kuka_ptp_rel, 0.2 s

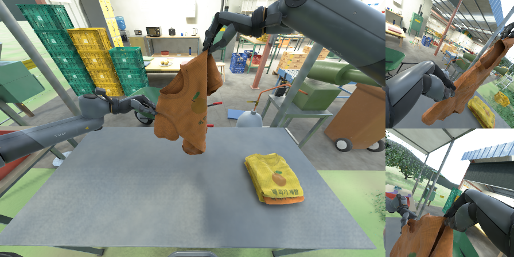R joints 88 73 -53 98 127 -40 -5, 615 -48 585, 15 62 -77, 53 61 59, 0, tips 15 38 124, 24 47 124, 6 50 126, -13 48 121. L joints 55 82 -68 93 -6 41 157, 590 159 363, -25 -88 -40, -96 29 -5, 0, tips 14 -39 124, 24 -48 124, 6 -51 125, -13 -47 121. Torso joints 709. Base. Head 0 42. Camera 134 0 671, 74 0 -67, 0 -100 0

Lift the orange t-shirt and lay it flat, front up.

R: PTP_REL {A1 1.28, A2 1.43, A3 -2.38, A4 1.67, A5 -2.58, A6 1.70, A7 5.79}
L: PTP_REL {A1 1.85, A2 1.21, A3 -0.30, A4 -1.30, A5 -1.11, A6 1.46, A7 1.42}
